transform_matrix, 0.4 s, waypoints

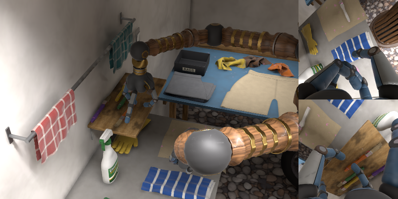R 767 -72 1177, 1 0 -100, 100 -6 1, 32, tips 0 -25 163, 146 0 157, 0 26 163, -144 0 160. L 488 141 1099, 14 -45 -88, -95 -30 0, 38, tips 0 30 175, -27 0 110, 0 -27 179, 12 0 140. Base. Camera 279 1205 2206, 27 -76 -59, -95 -32 -1
right matrix: 0.056 0.998 0.015 0.767 0.998 -0.056 0.003 -0.072 0.004 0.014 -1.000 1.177; gripper: 0.032; thumb: 0.000 -0.025 0.163; index: 0.146 0.000 0.157; middle: 0.000 0.026 0.163; ring: -0.144 0.000 0.160
left matrix: 0.267 -0.953 0.144 0.488 -0.838 -0.303 -0.453 0.141 0.475 0.001 -0.880 1.099; gripper: 0.038; thumb: 0.000 0.030 0.175; index: -0.027 0.000 0.110; middle: 0.000 -0.027 0.179; ring: 0.012 0.000 0.140
base: 0.000 0.000 0.000

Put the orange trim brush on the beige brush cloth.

right matrix: 0.066 0.997 0.031 0.830 0.998 -0.066 -0.002 -0.062 0.000 0.031 -1.000 1.144; index: 0.145 0.000 0.158; middle: 0.000 0.027 0.163; ring: -0.147 0.000 0.157
left matrix: 0.267 -0.953 0.143 0.487 -0.839 -0.303 -0.453 0.141 0.475 0.001 -0.880 1.099; index: -0.026 0.000 0.114; middle: 0.000 -0.028 0.179; ring: 0.018 0.000 0.129
